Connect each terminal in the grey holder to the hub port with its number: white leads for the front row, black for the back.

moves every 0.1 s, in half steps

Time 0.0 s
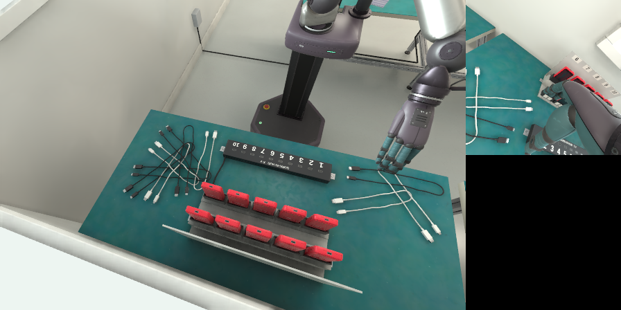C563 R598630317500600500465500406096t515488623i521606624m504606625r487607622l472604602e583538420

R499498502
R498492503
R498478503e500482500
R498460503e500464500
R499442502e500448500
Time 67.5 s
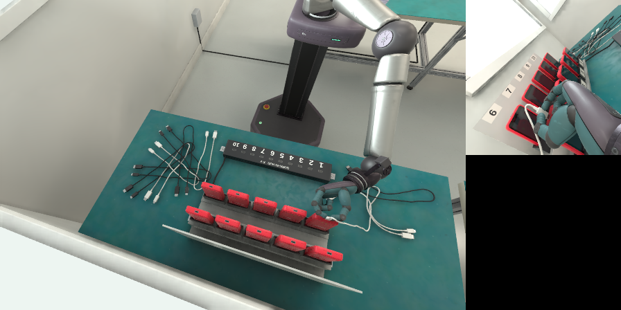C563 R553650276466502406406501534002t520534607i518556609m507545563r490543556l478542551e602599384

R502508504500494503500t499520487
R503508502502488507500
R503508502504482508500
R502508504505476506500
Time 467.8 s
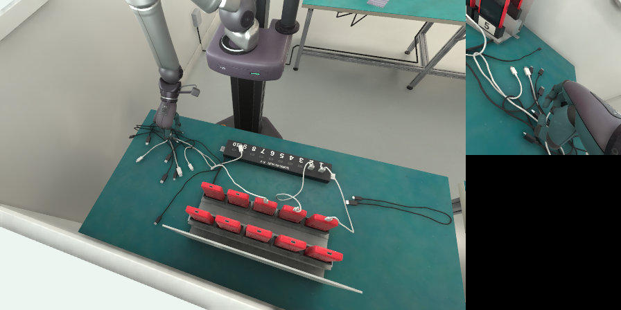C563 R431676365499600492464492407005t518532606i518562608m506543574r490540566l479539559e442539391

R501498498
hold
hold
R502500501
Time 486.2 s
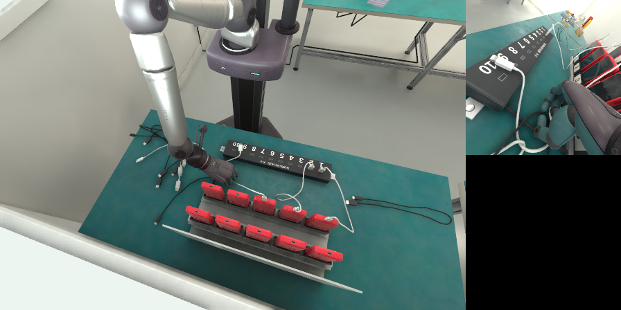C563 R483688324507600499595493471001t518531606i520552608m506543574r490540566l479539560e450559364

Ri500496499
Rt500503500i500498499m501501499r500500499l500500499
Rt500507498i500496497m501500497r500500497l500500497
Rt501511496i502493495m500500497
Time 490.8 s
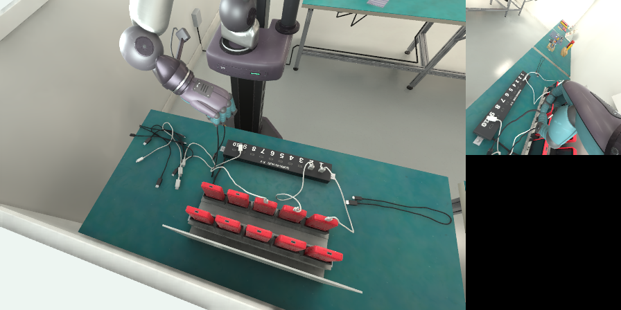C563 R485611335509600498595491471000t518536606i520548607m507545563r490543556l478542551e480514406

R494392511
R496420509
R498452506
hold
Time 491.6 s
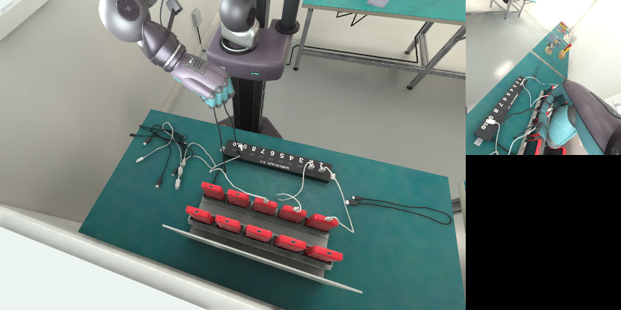C563 R484598336509600499595491471000t518536606i520548607m507545563r490543556l478542551e485512413

hold
hold
hold
hold
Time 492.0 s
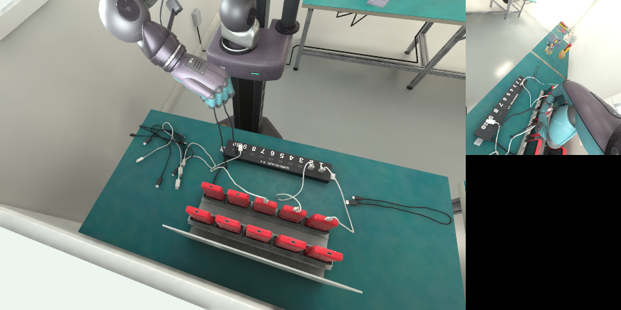C563 R484598336509600499595491471000t518536606i520548607m507545563r490543556l478542551e485512413

hold
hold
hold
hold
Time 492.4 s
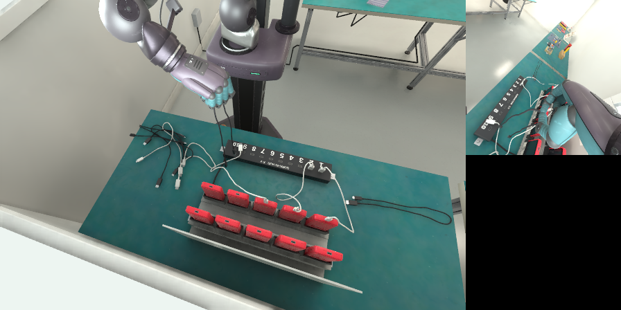C563 R484598336509600499595491471000t518536606i520548607m507545563r490543556l478542551e485512413

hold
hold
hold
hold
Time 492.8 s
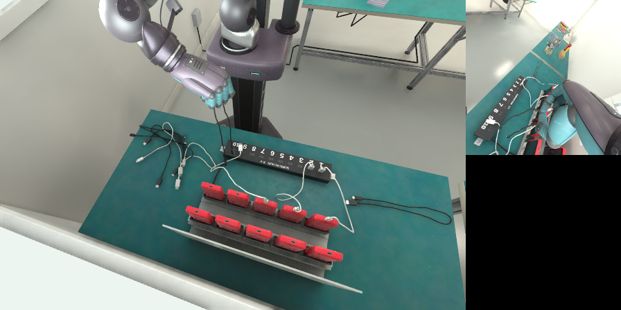C563 R484598336509600499595491471000t518536606i520548607m507545563r490543556l478542551e485512413

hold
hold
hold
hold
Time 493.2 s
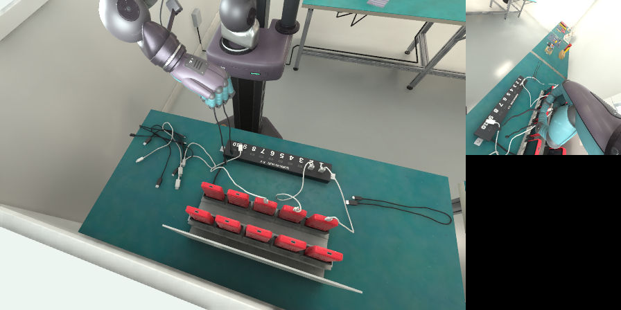C563 R484598336509600499595491471000t518536606i520548607m507545563r490543556l478542551e485512413

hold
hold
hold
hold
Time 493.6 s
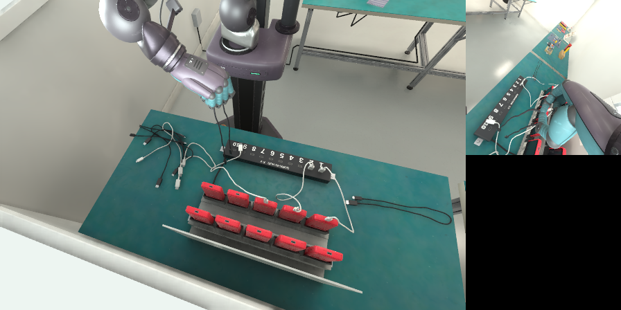C563 R484598336509600499595491471000t518536606i520548607m507545563r490543556l478542551e485512413

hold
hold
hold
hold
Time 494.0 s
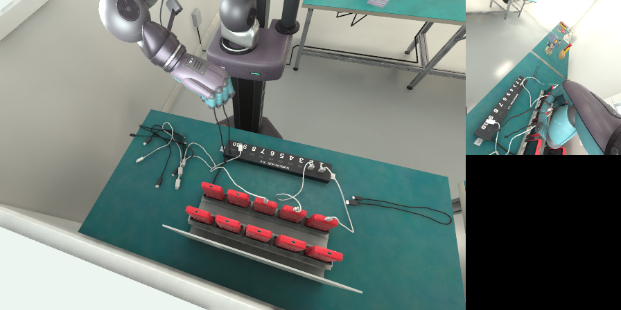C563 R484598336509600499595491471000t518536606i520548607m507545563r490543556l478542551e485512413

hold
R461498506499506502500
R424498509497514500500
R389498513496520502500
R375500512496522502500
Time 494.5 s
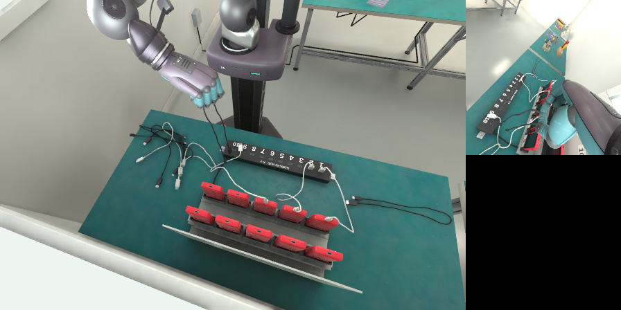C563 R476598336508600497594491466000t518536606i520548607m507545563r490543556l478542551e484512412

R373500511496522502500e462508492
R374500506495522504500
R380502494495522504500
R391504477495522504500
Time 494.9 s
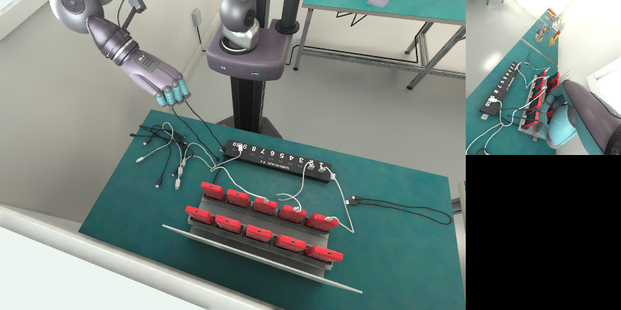C563 R457598337507600494589491456000t518536606i520548607m507545563r490543556l478542551e478514410

R403506453495522504500
R414508432495522504500
R424510411495520504500
R432512400495520504500
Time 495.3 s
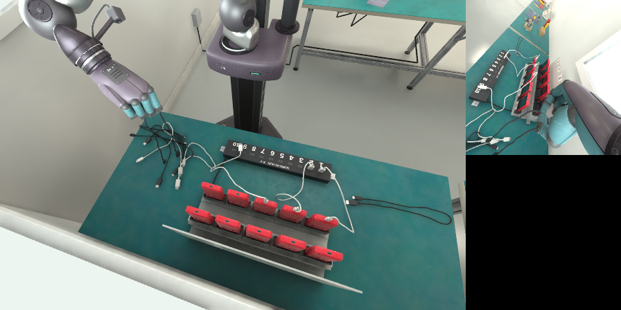C563 R443600328505600491584491446000t518536606i520548607m507545563r490543556l478542551e470517404

R435514395495520504500
R438514392494522505500
R441516392494522505500
R441518392494522505500e453552438
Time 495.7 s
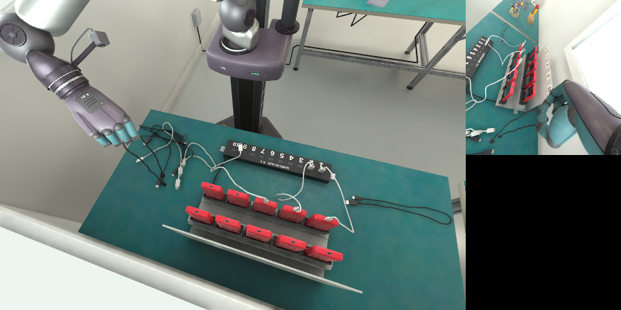C563 R433602311502599489578492438000t518536606i520548607m507545563r490543556l478542551e463524394

R445528392494522505500
R447536394494522505500
R453548398494522505500
R457560404494522505500
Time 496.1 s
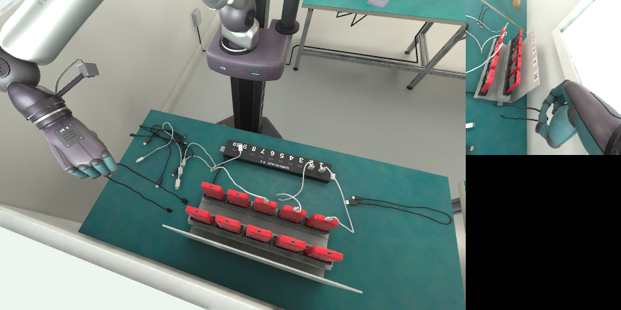C563 R424607295498599486571492430000t518536606i520548607m507545563r490543556l478542551e456533384

R458572419494520505500
R457584436496518505500
R455594460496516505500e464560464
R453602480496516505500
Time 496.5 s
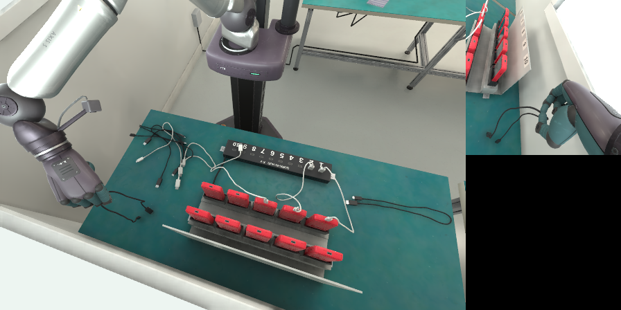C563 R417619284494599485564492423000t518536606i520548607m507545563r490543556l478542551e452542376

R447606498496514505500
R445608511495512504500
R441610516498512503500
R437610521498510503500
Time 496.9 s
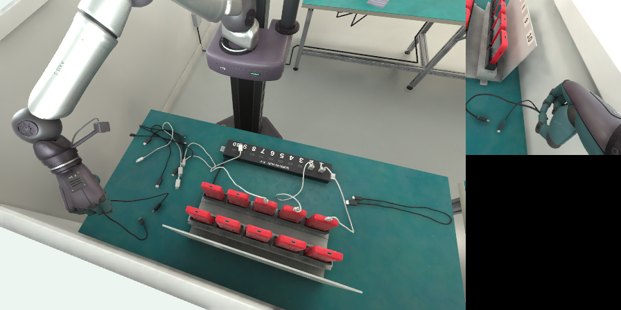C563 R409635284492598484558492419000t518536606i520548607m507545563r490543556l478542551e446550374

R433608523498510503500e449568495
R431606523498510503500e447572498
R427604525498510503500
R425602527498510503500
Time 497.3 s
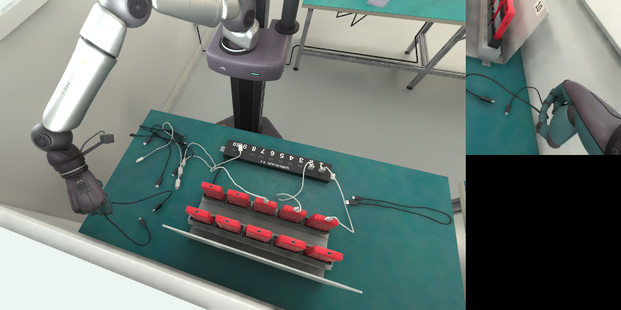C563 R398652287489598484554492416000t518536606i520548607m507545563r490543556l478542551e438560373

R423600528498510503500
R423598528498508503500
R419596530498510503500
R417592531498510503500
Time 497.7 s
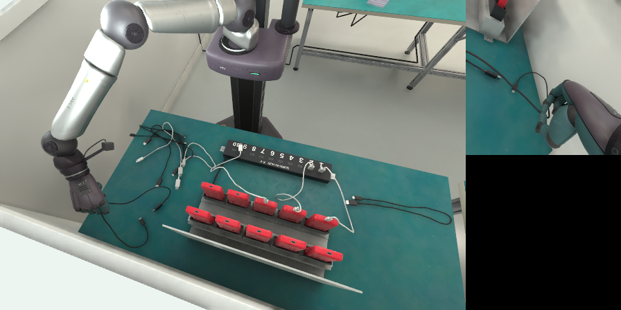C563 R386667291488598483550492414000t518536606i520548607m507545563r490543556l478542551e432574373

R414588533498512503500
R411584536498512503500
R408584537498512503500
R411578536498510503500
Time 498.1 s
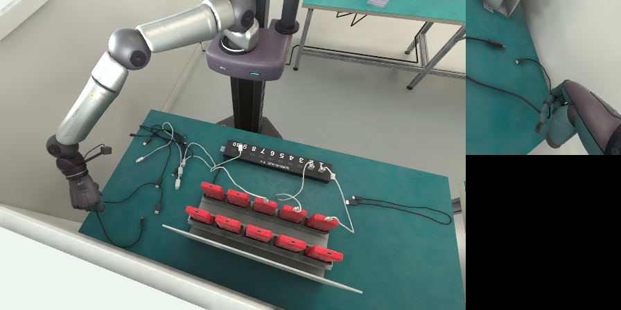C563 R372680296485598483545492411000t518536606i520548607m507545563r490543556l478542551e426591375

R437558525
R465532517500504503500
R490512507
hold
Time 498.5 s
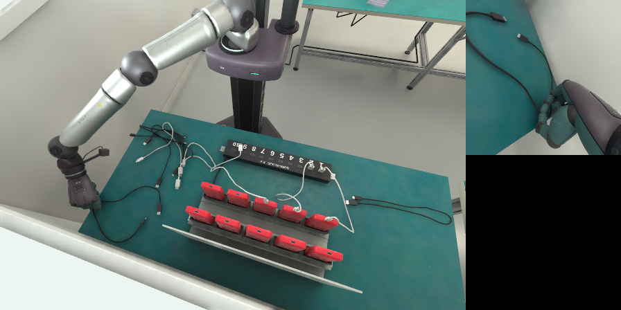C563 R364687299484597483543492410000t518536606i520548607m507545563r490543556l478542551e425606377

hold
hold
hold
hold
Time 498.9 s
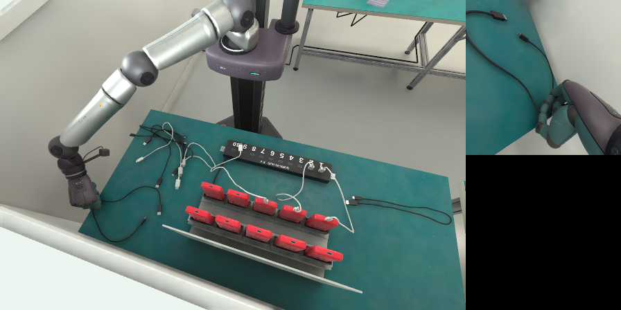C563 R364688299484597484542492410000t518536606i520548607m507545563r490543556l478542551e425606377

hold
R504494501
hold
hold
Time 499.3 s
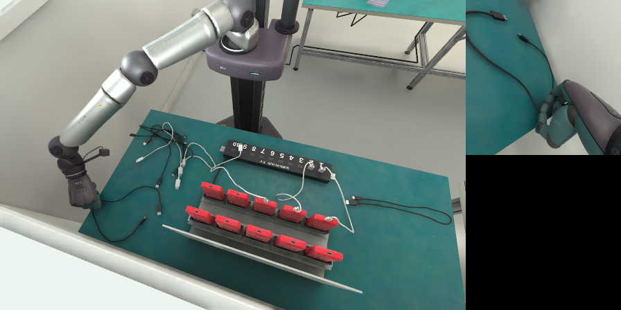C563 R364687299484597484542492410000t518536606i520548607m507545563r490543556l478542551e425605377

hold
hold
hold
hold
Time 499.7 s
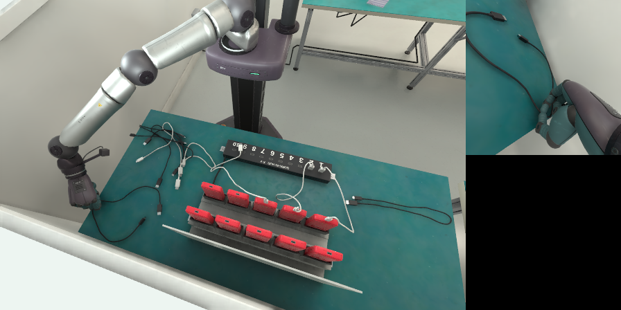C563 R364687299484597484542492410000t518536606i520548607m507545563r490543556l478542551e425605377

R502500501
R502504501t501510495
Rt500502501i500501500m500500502r500499502l500499501
R503502502t498489506i497520507m500499507r500499504l501498505
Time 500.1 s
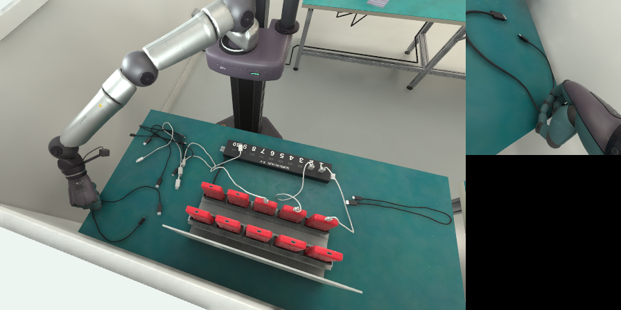C563 R364688299484597484542492410000t518536607i520549607m507545563r490543556l478541551e425606377

Rt497476508i496529508m500499506r500497507
Rt496478506i496530506m500499508r500498507l501499507
Rt498479503i498521501r500499505
Rt498482501i499509499m500500504r500500502l500499502
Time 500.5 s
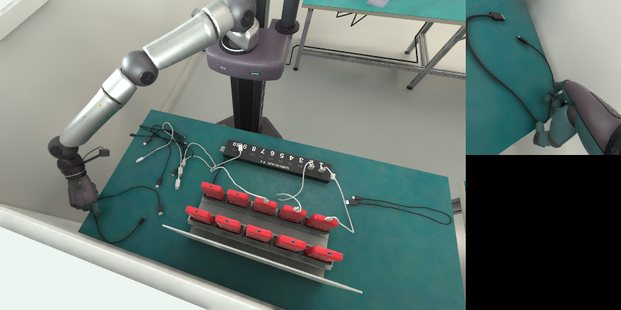C563 R365687298483597484542492410028t514519612i515582615m507543573r490540565l479539559e425606377

Rt499482501i500502500r500500502l500500501
R501504506r500500501
R504492501
R510470493t502504500i500499500
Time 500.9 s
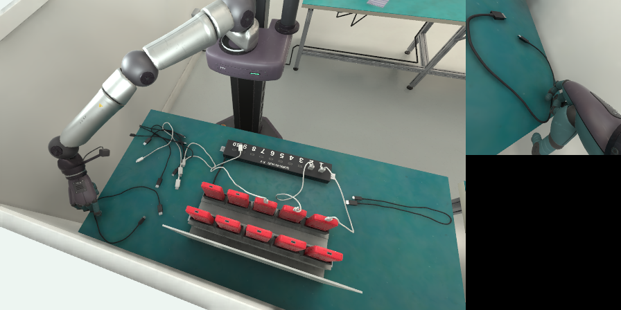C563 R364688299484597484542492410047t513502613i515584615m507544574r490540566l479539559e425606377

R512446491t502508501e497438498
R509426494
R506414499t500503500
R504412501
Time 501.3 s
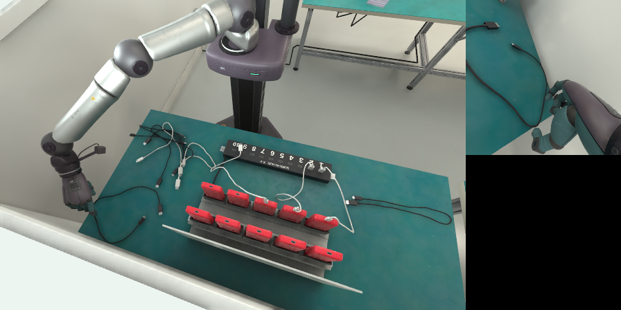C563 R365679297483597484542492410038t515510614i515583615m507544574r490540566l479539559e424595377

R503434500
R503460500
hold
hold
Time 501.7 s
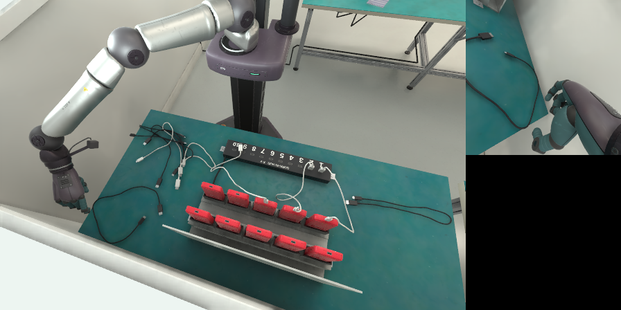C563 R365671297483597484542492410038t515510614i515583615m507544574r490540566l479539559e425589377

hold
R503496502
hold
hold
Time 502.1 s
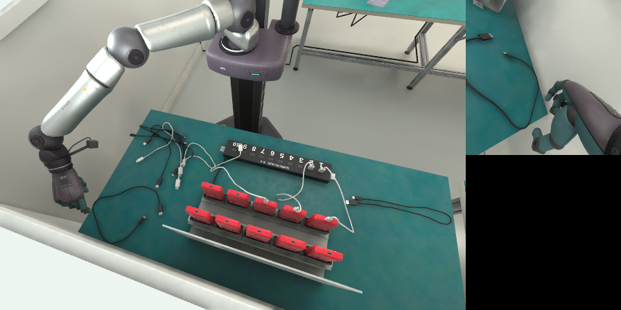C563 R365671297484597484542492410038t515510614i515583615m507544574r490540566l479539559e425589377

hold
hold
hold
hold
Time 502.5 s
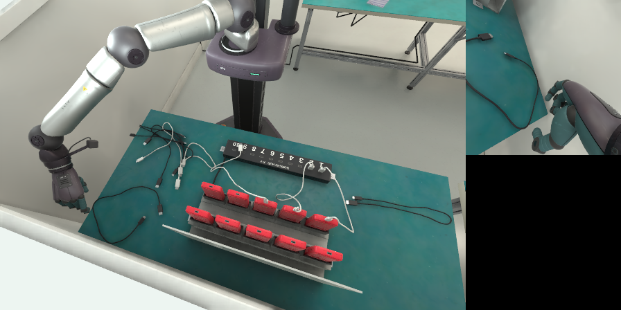C563 R365671297484597484542492410038t515510614i515583615m507544574r490540566l479539559e425588377

R512494521496506505500t500501498i500498497
R524488542494510508500t502512493i502488493
R534482562493514512500t502512493
R545482580494518515500t501510495i501490496e503364564
